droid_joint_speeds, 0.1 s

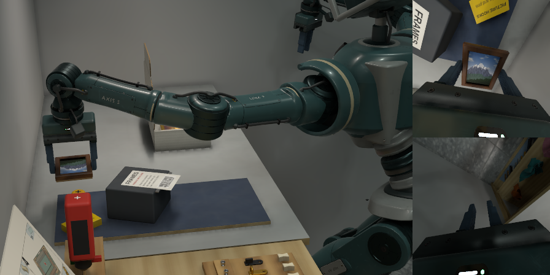R joints 112 58 -92 93 -82 98 -153, 493 -325 962, 15 2 -99, -13 99 0, 26. L joints 118 81 -103 49 91 -100 -67, 366 696 908, 12 -8 -99, 57 82 0, 80. Torso joints 244. Base. Camera -777 1421 1505, 65 -66 -38, -71 -70 -1

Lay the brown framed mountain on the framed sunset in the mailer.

[0.00, 0.01, 0.00, 0.00, 0.00, 0.00, -0.01, 0.76, 0.00, 0.01, 0.02, 0.03, -0.01, -0.01, 0.02, 0.32, 0.001, 0.000, 0.000, 0.00]
